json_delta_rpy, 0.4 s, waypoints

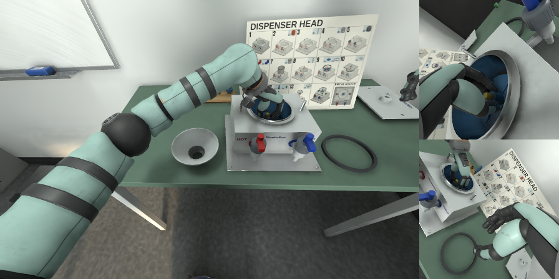R 529 -311 221, -1 1 -100, 91 42 -1, 32, tips 12 17 104, 20 61 105, 5 61 106. L 641 -93 74, 5 -2 -100, -30 95 -4, 14, tips 13 -25 104, 20 -52 105, 6 -52 105. Base. Camera 259 13 389, 65 14 -75, 15 -99 -6

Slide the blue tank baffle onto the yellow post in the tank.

{"right": {"position": {"x": 0.2, "y": -0.6, "z": -0.3}, "rotation": {"roll": 0.4, "pitch": -0.4, "yaw": -0.3}, "thumb": {"thumb_x": -0.2, "thumb_y": -0.3, "thumb_z": 0.0}}, "left": {"position": {"x": 0.2, "y": -0.7, "z": 0.7}, "rotation": {"roll": -0.1, "pitch": 0.3, "yaw": 0.0}, "grip": 0.20, "thumb": {"thumb_x": 0.2, "thumb_y": 1.3, "thumb_z": 0.0}, "index": {"index_x": 0.0, "index_y": -1.6, "index_z": 0.0}, "middle": {"middle_x": 0.0, "middle_y": -1.0, "middle_z": 0.0}}, "base": {"forward": -0.4, "left": 0.2, "turn_left": 0.0}}
